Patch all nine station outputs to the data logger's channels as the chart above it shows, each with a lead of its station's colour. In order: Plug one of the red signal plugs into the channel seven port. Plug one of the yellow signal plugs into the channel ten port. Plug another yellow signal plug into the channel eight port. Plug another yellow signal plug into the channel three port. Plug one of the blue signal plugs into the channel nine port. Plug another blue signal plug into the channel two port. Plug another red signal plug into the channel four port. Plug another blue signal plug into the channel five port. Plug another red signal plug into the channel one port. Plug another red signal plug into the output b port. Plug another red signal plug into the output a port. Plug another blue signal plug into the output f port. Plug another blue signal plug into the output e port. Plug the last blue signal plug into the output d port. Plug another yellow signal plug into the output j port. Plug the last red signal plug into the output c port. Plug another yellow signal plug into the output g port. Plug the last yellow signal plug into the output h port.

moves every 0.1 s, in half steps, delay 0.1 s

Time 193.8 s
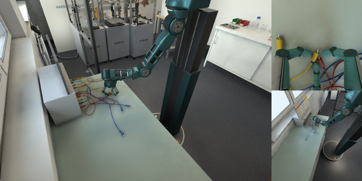C540 R454694473501600500491500400033t500475636i521512637m478513636e516634471

Ri496498500m504498500
Rt500502500i496498500m504498500
R500500500t500502500i496498500m504498500
R500494500t500503501i496498501m504498501
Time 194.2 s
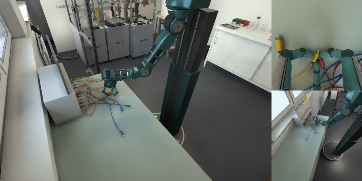C540 R454694473500600500491500400022t500482636i516509636m482510636e516634471

R500488500t500499500i500500501m500500501
R502482501t500501499i498499498m503499498
R502480501t500503496i495497495m506497495
R500480500t500505496i493496494m507496494
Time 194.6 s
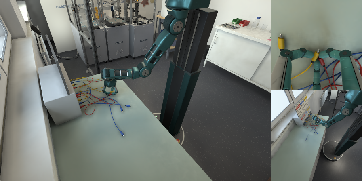C540 R454692473501600500491500400019t500482637i514508637m484509637e516635471

R500480500i495497496m505497496
R500482500t500505498i495497498m505497497
R500488500
hold
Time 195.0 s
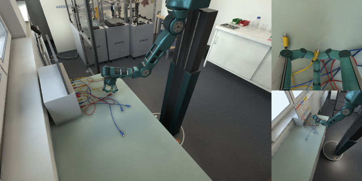C540 R454688473500600500491500400014t500483635i512507634m486508635e516635471

hold
hold
R500498509500486500500
R502498522500472500500
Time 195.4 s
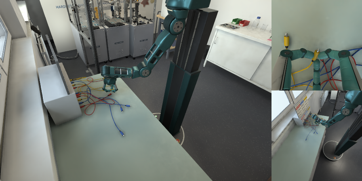C540 R454687474501600500492500400014t500483635i511506635m487508635e516634471

R521504536499462502500
R541508547499458502500
R545518538502466501500
R537530524502478501500t500506497i496497497m504496497
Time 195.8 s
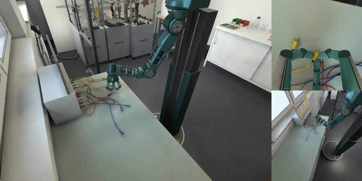C540 R459688482500600500521500402014t500483635i511506635m487508635e525639475

R521532511500488500500i496497497m504496497
R510524503i496497497m504496497
R504512500i496497497m504496497
R502504501i496497497m504496498
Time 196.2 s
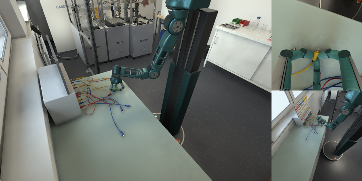C540 R463694484500600500528500404013t500483635i511506635m487508635e533642478

Rt500505497i497497497m504496498
R502502501500500500500i497496497m504496498
Ri497496497m503496497
Rt500504498i497497498m503497498
